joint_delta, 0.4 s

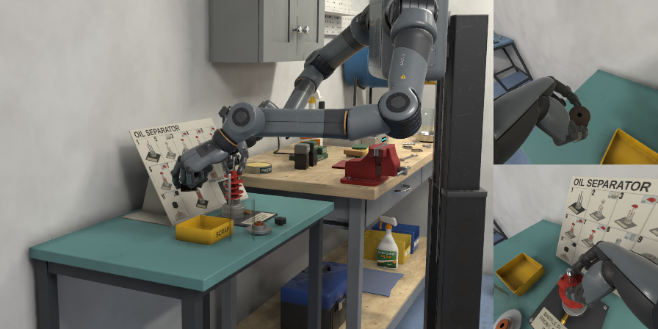R joints 40 52 -83 101 2 -30 128, 547 -38 142, -2 61 -79, 98 -15 -13, 9, tips 16 27 124, 25 60 125, 6 45 64, -14 43 57. L joints 7 39 -17 94 26 -47 66, 634 322 174, 22 -45 -86, -85 -53 6, 21, tips 17 -21 123, 26 -72 125, 6 -45 63, -14 -43 56. Torso joints 889. Base. Camera 446 1897 502, 3 -98 -17, -100 -3 0

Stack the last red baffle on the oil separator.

R484576505568499510489518t501487500i502517499m500499507r500499505 L500500500499501501499485t502487498i499513497m500500500r500500500 B500500500
